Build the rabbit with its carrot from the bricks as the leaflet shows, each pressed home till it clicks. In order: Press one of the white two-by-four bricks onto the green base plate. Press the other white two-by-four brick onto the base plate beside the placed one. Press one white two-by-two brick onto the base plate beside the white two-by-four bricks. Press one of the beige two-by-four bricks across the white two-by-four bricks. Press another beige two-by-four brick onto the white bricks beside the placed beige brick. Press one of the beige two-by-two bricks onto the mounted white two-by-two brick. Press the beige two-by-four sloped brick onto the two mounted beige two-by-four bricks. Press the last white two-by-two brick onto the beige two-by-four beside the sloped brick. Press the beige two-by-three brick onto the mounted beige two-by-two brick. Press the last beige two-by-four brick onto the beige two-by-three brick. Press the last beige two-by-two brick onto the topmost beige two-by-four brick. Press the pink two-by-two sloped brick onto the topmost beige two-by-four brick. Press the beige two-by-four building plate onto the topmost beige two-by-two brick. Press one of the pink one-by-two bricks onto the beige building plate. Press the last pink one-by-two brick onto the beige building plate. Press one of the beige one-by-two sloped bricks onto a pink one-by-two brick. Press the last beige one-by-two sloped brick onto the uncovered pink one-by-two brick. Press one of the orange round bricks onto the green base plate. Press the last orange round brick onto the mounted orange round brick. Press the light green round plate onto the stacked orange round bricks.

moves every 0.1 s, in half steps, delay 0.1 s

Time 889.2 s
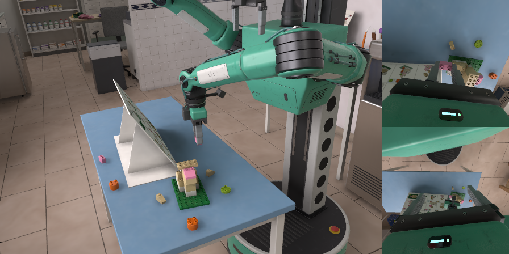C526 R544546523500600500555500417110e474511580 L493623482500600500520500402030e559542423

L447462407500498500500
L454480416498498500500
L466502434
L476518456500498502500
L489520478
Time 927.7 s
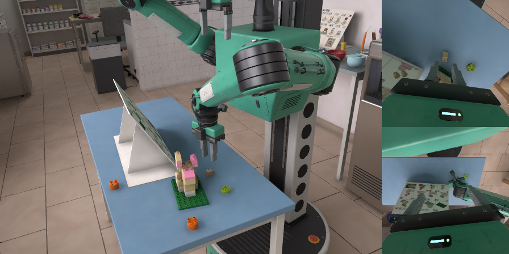C526 R516546512500600500554500416110e447511569 L506646486500600500567500426033e531547409

L502520500500494500500
L502508500
hold
hold
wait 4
L500512502
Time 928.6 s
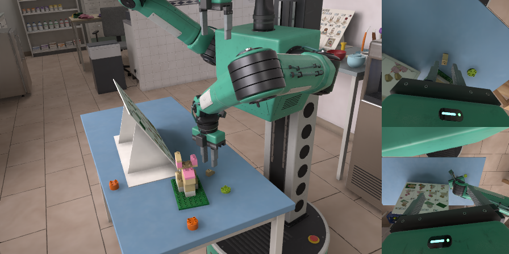C526 R516546512500600500554500416110e447511569 L506649486500600500569500428033e530549409

L499526504
L499532504
L502532502
L502528500
L502518500
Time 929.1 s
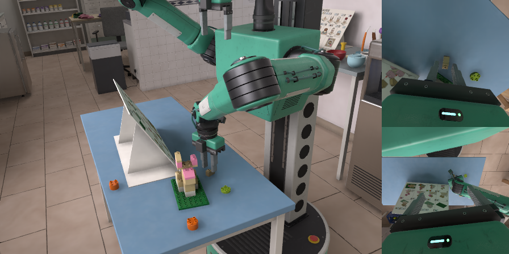C526 R516546512500600500554500416110e447511569 L506656486500600500569500428033e527555410

L500508502
L500502502
hold
L502500500500500500467
hold
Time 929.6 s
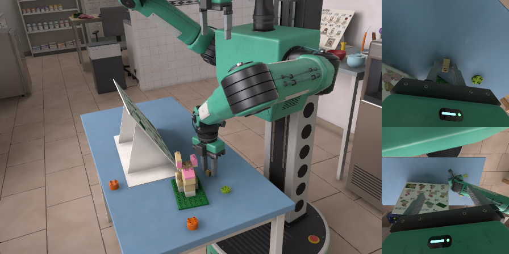C526 R516546512500600500554500416110e447511569 L505658486500600500569500428031e527556410

hold
L502498502
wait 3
L500492500
L500486500
L500478502e504480501
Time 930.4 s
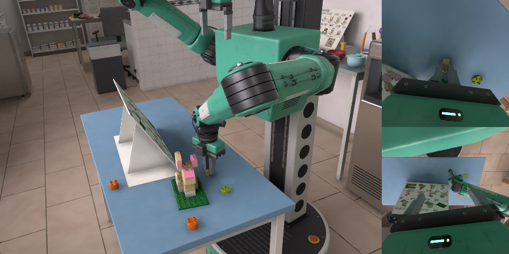C526 R516546512500600500554500416110e447511569 L505657486500600500569500428014e527555410

L502474502
L502468502500502500500
L500462500500506500500
L499454496500518500500
L497452493500532500500
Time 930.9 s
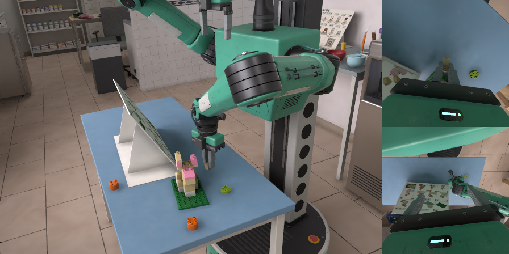C526 R516546512500600500554500416110e447511569 L505649486500600500567500426014e530548409

L494454489500546500500
L489456482500556500500e530470490
L488460476500560500500e532474487
L486460474500560500500e533480485
L486460474500560500500e533486483
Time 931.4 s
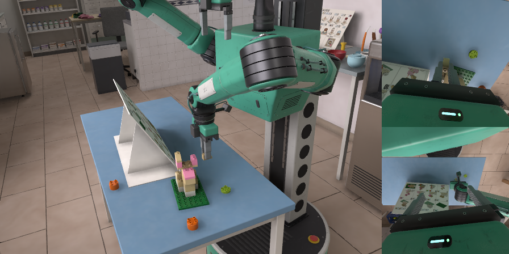C526 R516546512500600500554500416110e447511569 L502636481500600500521500402014e538541406

L486460476500562500500e533490483
L486460476500562500500e530492486
L487458478500562502500e530490486
L489458480500562502500
L489456480500562500500
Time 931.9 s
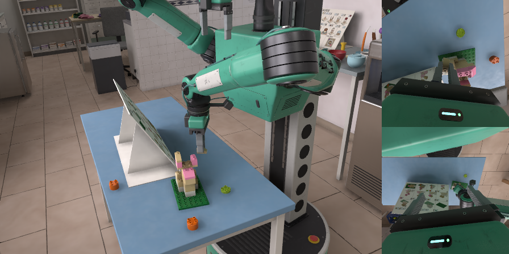C526 R516546512500600500554500416110e447511569 L499626475499600500470500405014e547538402

L489456480498562500500
L489456480500560500500
L487460478500560500500e522498491
L486466474500562500500e520500491
L484482473500562500500e512510490
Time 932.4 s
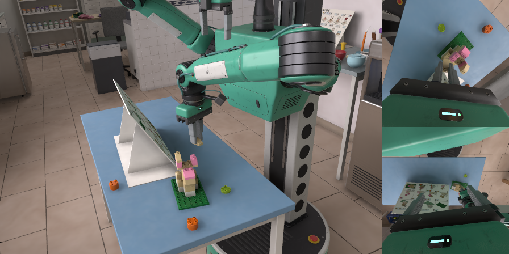C526 R516546512500600500554500416110e447511569 L496615469500600500424500435014e553537400

L486500476500560500500
R500500502 L492514487500550502500
L497518495500538502500
L502514502498524500500
L502508502498512500500
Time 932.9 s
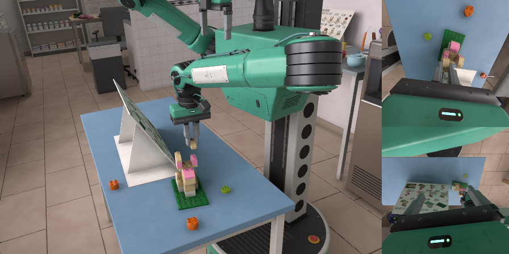C526 R516546512500600500554500416110e447511569 L493617464500600500403500475014e553542398

L502502502500506500500
hold
hold
hold
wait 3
L502512498
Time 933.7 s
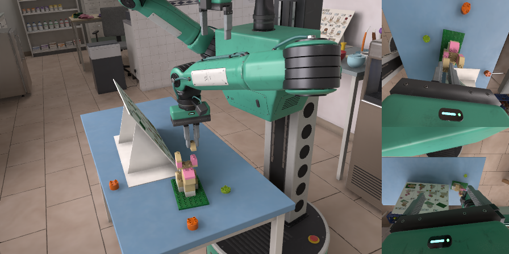C526 R516546512500600500554500416110e447511569 L493618464500600500402500479014e553543397

L505524497
L502528498
L500524502e492508501
L499520506
L499512508
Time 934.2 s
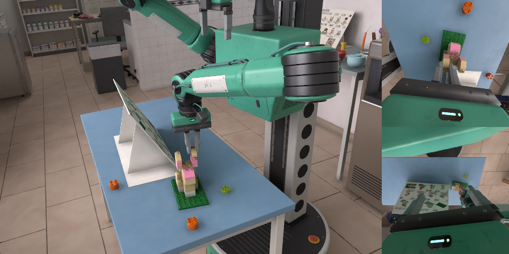C526 R516546512500600500554500416110e447511569 L493624464500600500402500479014e552545397

hold
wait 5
L502500502
L502504502
L502508502
L502510502
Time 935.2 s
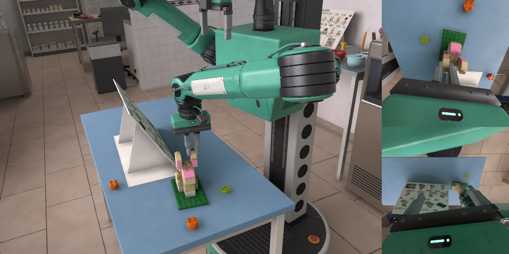C526 R516546512500600500554500416110e447511569 L493625465500600500402500479014e551546397

L502508502
hold
hold
L500508502
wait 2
L500504502
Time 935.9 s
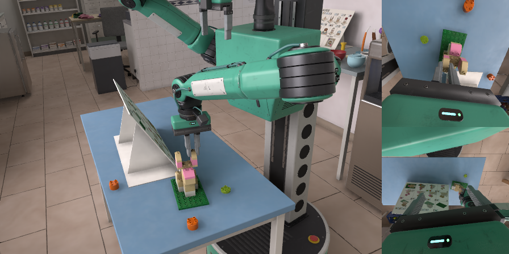C526 R516546512500600500554500416110e447511569 L493626465500600500402500479014e551546397

L500500502500500500511
hold
hold
hold
L502494502
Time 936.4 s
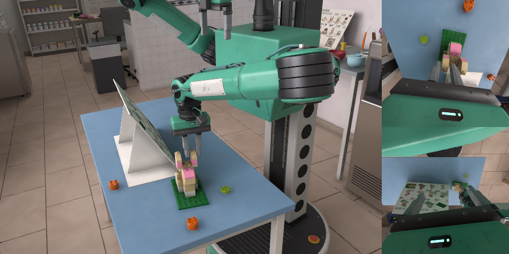C526 R516546512500600500554500416110e447511569 L493626465500600500402500479025e551546397

L502482502
L502466500
L501448496502502500500
L500442488506502503522e531482495
L498468459512504504500e554506478
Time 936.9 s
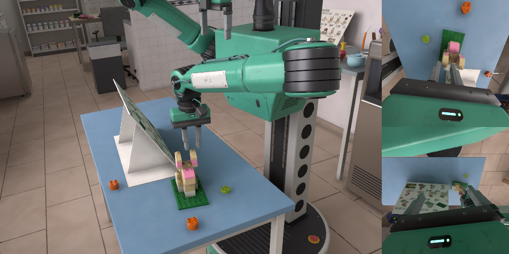C526 R516546512500600500554500416110e447511569 L493616463499600502402500480038e555543397

L497506429516508502500e568536466
L495550412518508503500
L494576410518508503500
L496584408516508502500
L496578408516508502500e543558482
